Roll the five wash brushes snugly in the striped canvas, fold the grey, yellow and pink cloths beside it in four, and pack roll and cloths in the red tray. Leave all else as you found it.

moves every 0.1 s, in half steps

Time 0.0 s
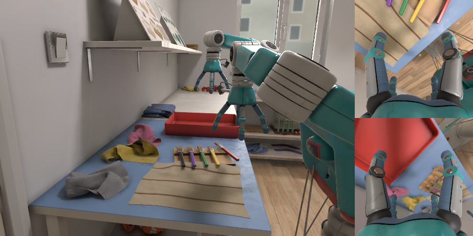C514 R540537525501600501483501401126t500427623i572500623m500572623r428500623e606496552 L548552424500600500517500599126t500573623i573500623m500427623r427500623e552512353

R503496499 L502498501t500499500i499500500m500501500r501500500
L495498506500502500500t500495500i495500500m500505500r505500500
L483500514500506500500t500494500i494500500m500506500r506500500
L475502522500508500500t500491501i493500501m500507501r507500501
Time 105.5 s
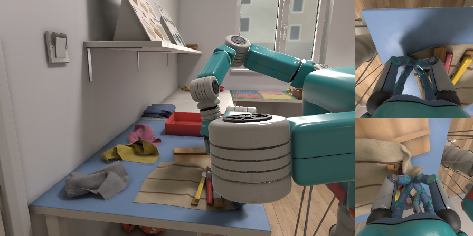C514 R536576427526597496555482419001t500491620i506500618m500504617r493500619e556495488 L540590391500600500418500442000t500504616i507500619m500491620r493500619e525529320

Lt500493496r521500485
Li479500485
hold
L503500499t500492495m500524483r521500484
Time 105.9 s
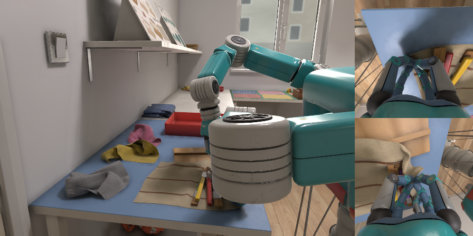C514 R536576427526597496555482419001t500491620i506500618m500504617r493500619e556495488 L540590391500600500418500442000t500504616i507500619m500490620r493500619e525529320

hold
hold
Lr522500484
hold
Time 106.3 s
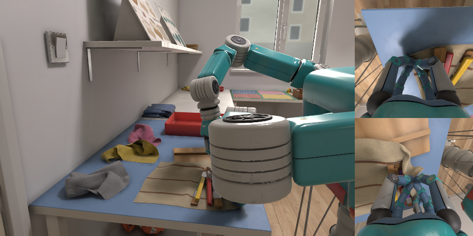C514 R536576427526597496555482419001t500491620i506500618m500504617r493500619e556495488 L540590391500600500418500442000t500504617i507500619m500490620r493500619e525529320

hold
L500494500m500525483
L500488500499500497500
L500484500i478500484
L500482500499500497500t500492495m500525482r522500483
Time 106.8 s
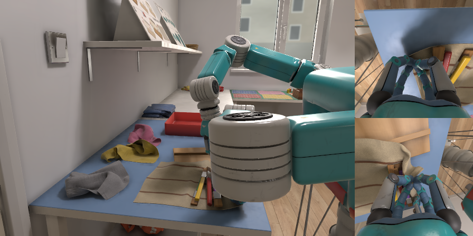C514 R536576427526597496555482419001t500491620i506500618m500504617r493500619e556495488 L539589391502600500418501442000t500503616i507500619m500490620r493500620e525528320

L500482500500500496500
L498482499500500496500
L498484499t500492495
L496484500499500497500m500526482r523500483
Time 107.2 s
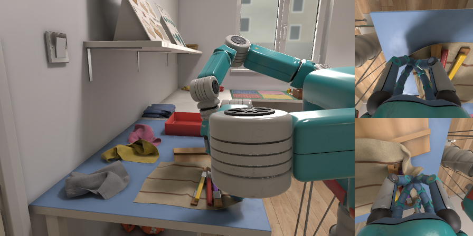C514 R536576427526597496555482419000t500491620i506500618m500504617r493500619e556495488 L539586391504600499418503442000t500503617i507500620m500490620r493500620e525527320

L496484500500500496500
L495482498500500496500i477500483
L495484498499500497500t500491494m500526481r523500482
L494486499499500497500
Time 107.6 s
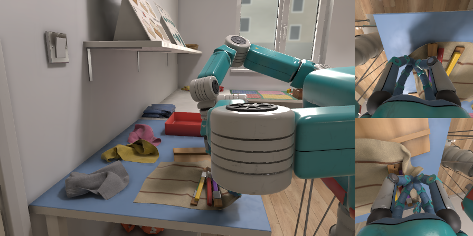C514 R536576427526597496555482419000t500491620i506500618m500504617r493500619e556495488 L538583390507600499419505442000t500503617i507500620m500490621r493500620e525525319

L497490501
hold
hold
hold
hold
